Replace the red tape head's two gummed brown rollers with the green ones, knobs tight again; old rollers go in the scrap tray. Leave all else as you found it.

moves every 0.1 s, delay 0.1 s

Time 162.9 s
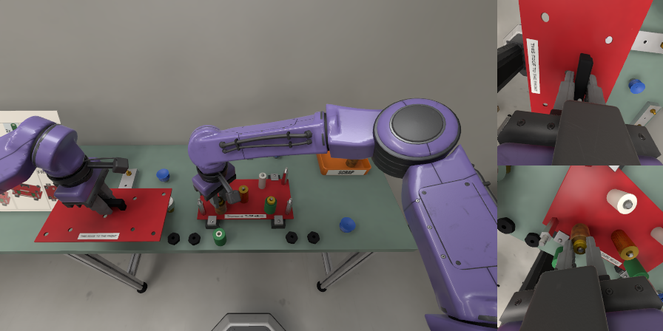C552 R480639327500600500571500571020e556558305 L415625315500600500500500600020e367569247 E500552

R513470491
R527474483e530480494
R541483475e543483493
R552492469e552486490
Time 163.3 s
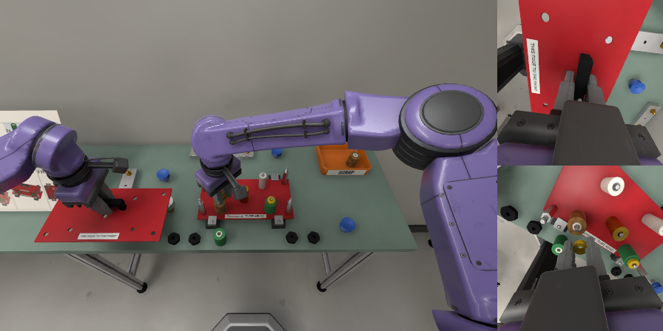C552 R485630324499600501571500571020e561551304 L415625315500600500500500600020e367569247 E500552

R557498466e555486486
R557503465e553491484
R554509466e550497484
R543523472e537507490
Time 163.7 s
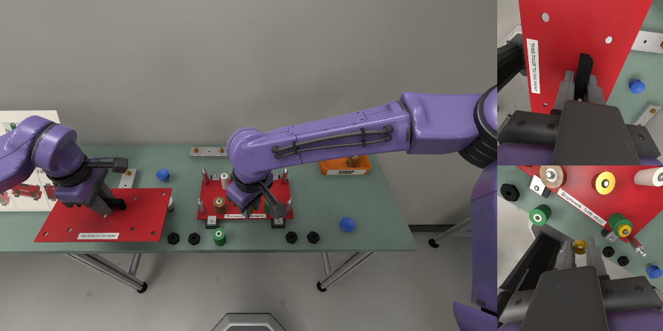C552 R503630313499600501571500571020e579547299 L415624315500600500500500600020e366569247 E500552

R527541482e517519501
R512555491e500528510
R504559497e492531513
R501553499e489530512
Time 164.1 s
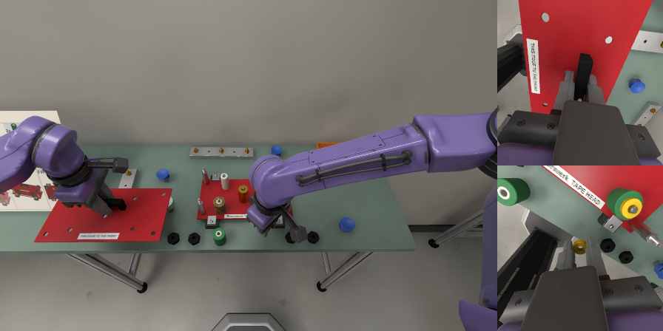C552 R511643308500600500571500571020e587551299 L415625315500600500500500600020e366569247 E500552

R500541499e491525509
R501529499
R501520499
R501513500
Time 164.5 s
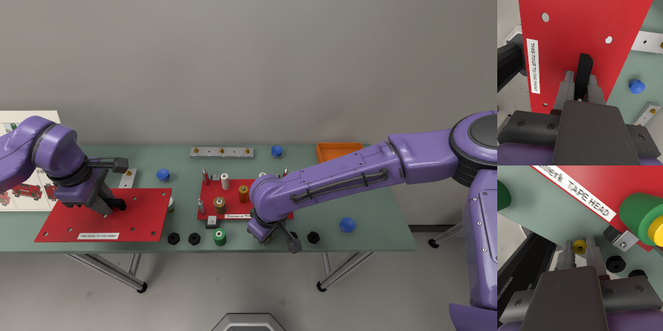C552 R512657308500600500571500571020e585560302 L415625315500600500500500600020e367569247 E500552

R500507500
R500503500
hold
hold
R501500499500500500514
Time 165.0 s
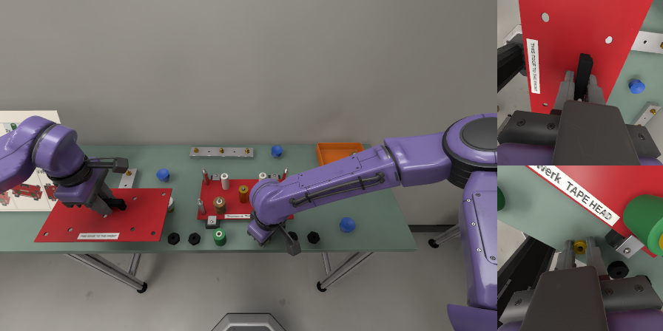C552 R512659308500600500571500571020e584562302 L415625315500600500500500600020e367569247 E500552

hold
R500500500
hold
R500494500
R500483499
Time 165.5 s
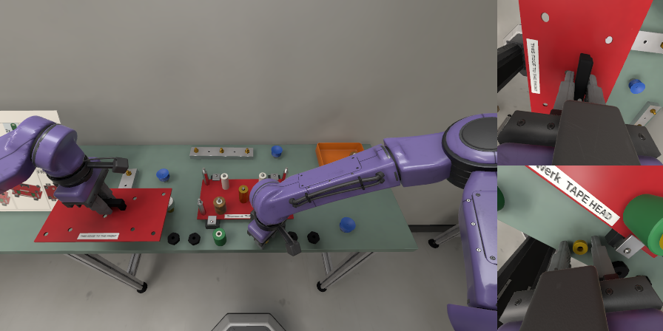C552 R512660308500600500571500571034e584562302 L415625315500600500500500600020e367569247 E500552

R501469500e506484494
R501456499e508477491
R501448499e510472488
R500443499e510469486
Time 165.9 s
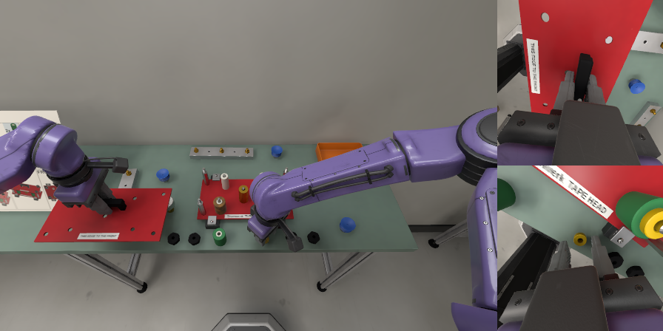C552 R512651308500600500571500571034e586557301 L415625315500600500500500600020e367569247 E500552

R492446504500500500503e501471489
R479455513e486479497
R464469522499499499507e468489507
R452483529e454499514
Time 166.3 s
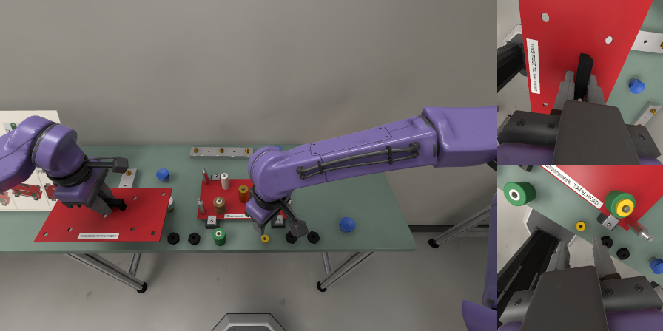C552 R509633309499600501571500571037e587547297 L415624315500600500500500600020e366569247 E500552

R444493534500500500505e445507516
R441498535e442512514
R446507532e445519512
R456520526
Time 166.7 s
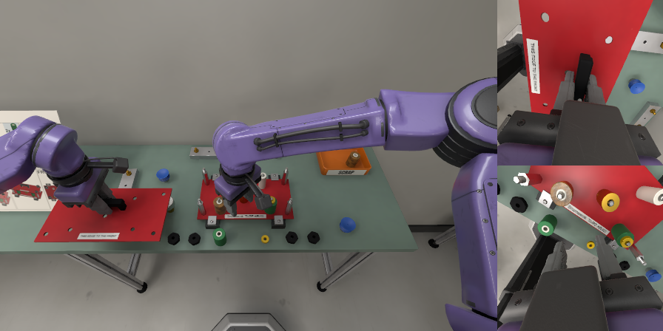C552 R492629320501600500571500571046e570548302 L415625315500600500500500600020e367569247 E500552

R470532518
R484538510
R494537504
R499532501
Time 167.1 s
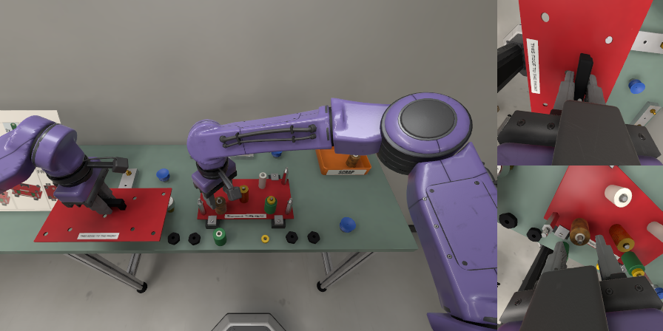C552 R480637327500600500571500571046e557556305 L415625315500600500500500600020e367569247 E500552

R501523500e498515503
hold
hold
R501501500500500500500
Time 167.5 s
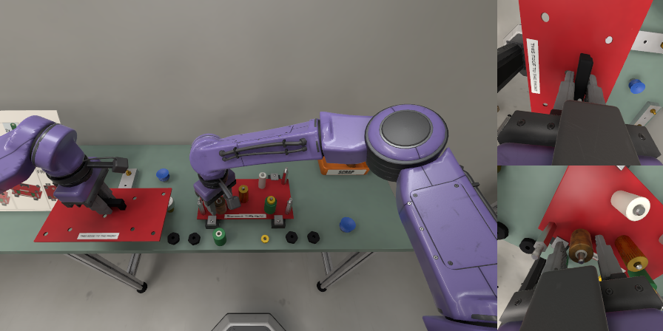C552 R480646327500600500571500571046e555561306 L415624315500600500500500600020e367569247 E500552

hold
hold
R500500499500500500460
R500500499500500500460
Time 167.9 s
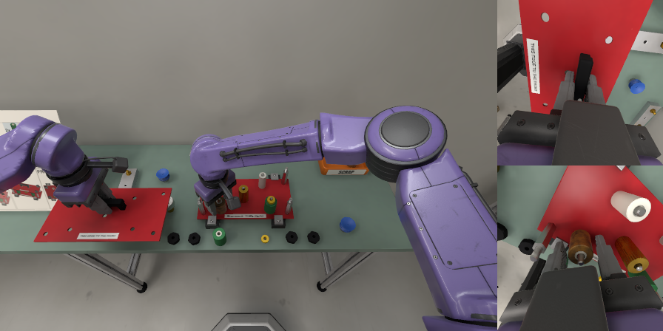C552 R480646328500600500571500571043e555561306 L415624315500600500500500600020e367569247 E500552

R500500499500500500468
hold
R501498500
R501488500
R501476500
R500460499
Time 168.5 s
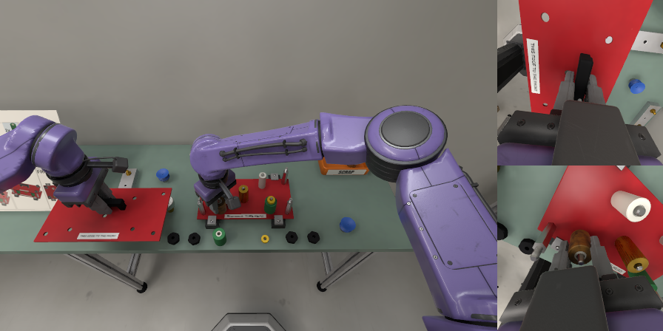C552 R480646327500600500571500571032e555561305 L415624315500600500500500600020e367569247 E500552

R501449499e507474494
R502441500500503500500e508471492
R507440502500507500500e511471491
R523452511500510500500
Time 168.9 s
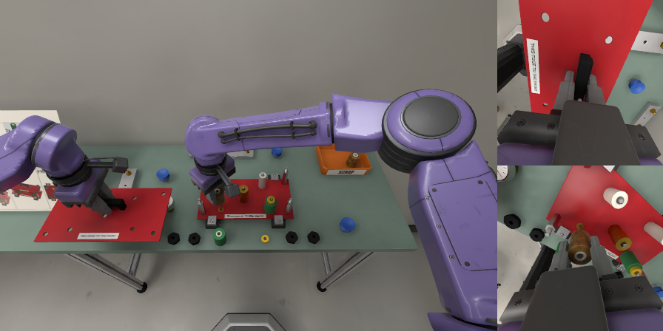C552 R480631328500600500571500570032e557553304 L415625315500600500500500600020e367569247 E500552

R541469520499512500500
R556485528499513500500e542492495
R562494531499513500500e545499495
R564498532500513500500e544502494
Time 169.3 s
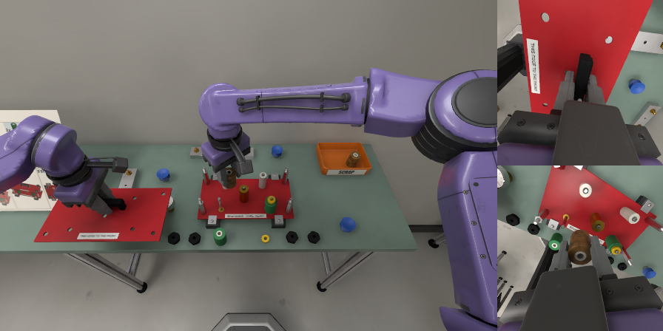C552 R491618333500600500580500561032e567546301 L415625315500600500500500600020e367569247 E500552

R564500532500513499500e541503492
R564500531500513499500e538504491
R564500532500513499500e535505491
R564499532500513500500e533506490
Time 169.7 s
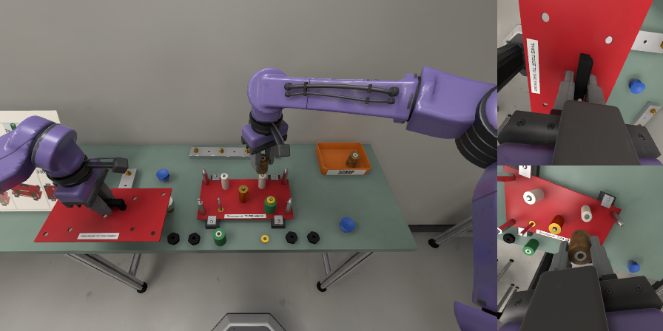C552 R512618344500600500588500548032e581547299 L415625315500600500500500600020e367569247 E500552

R564500532500512500500e528506491
R564500532500512500500e526508491
R564500531500512499500e522508492
R564499531500513499500e519508493
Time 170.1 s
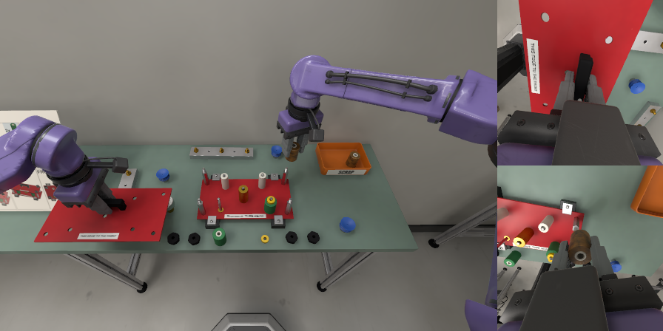C552 R533618355499600500594501535032e591549296 L415625315500600500500500600020e366569247 E500552

R564499531501513499500e515508495
R564499532501513500500e511508497
R563501532501513500500e508511499
R561508530500513500500
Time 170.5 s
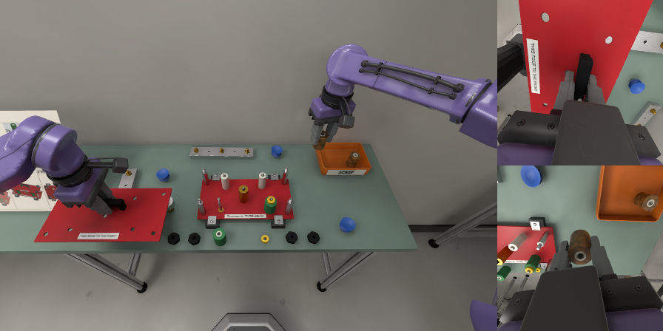C552 R557618367499600500598501518032e598553294 L415625315500600500500500600020e367569247 E500552

R556517527500514499500
R540534520500514499500
R523546512501513499500
R509547505501509500500e500521504
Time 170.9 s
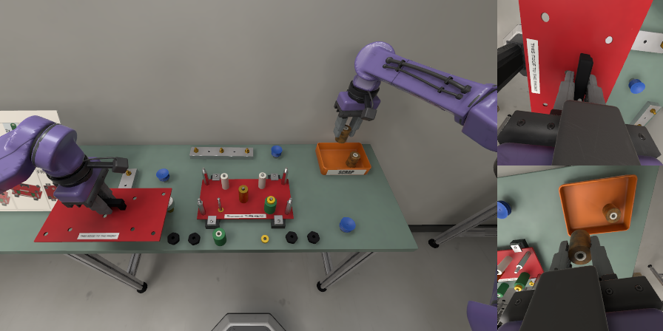C552 R573623375500600499600501505032e597557295 L415625315500600500500500600020e366569247 E500552

R502538501501506500500e501517502
R500522499
hold
hold
